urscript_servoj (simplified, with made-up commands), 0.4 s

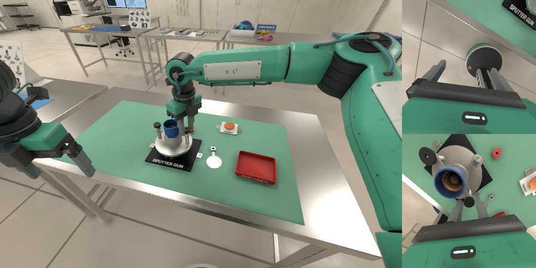R joints 109 12 -102 89 -70 82 29, 565 37 138, -1 0 -100, 70 -71 -1, 32. L joints 106 72 -76 138 116 -105 70, 347 300 207, 0 0 -100, 0 -100 0, 110. Torso joints 548. Camera 138 -1 503, 74 -2 -68, -3 -100 0
right: servoj([1.9040, 0.2087, -1.7882, 1.5601, -1.2283, 1.4330, 0.5111])
right: rq_move(180)
left: servoj([1.8564, 1.2583, -1.3283, 2.4064, 2.0217, -1.8392, 1.2217])
left: rq_move(0)
set_torso([0.548])

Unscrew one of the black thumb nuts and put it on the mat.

right: servoj([1.9740, 0.1914, -1.8751, 1.5629, -1.1578, 1.3629, 1.4029])
left: servoj([1.8580, 1.2580, -1.3271, 2.4053, 2.0240, -1.8407, 1.2217])
set_torso([0.547])
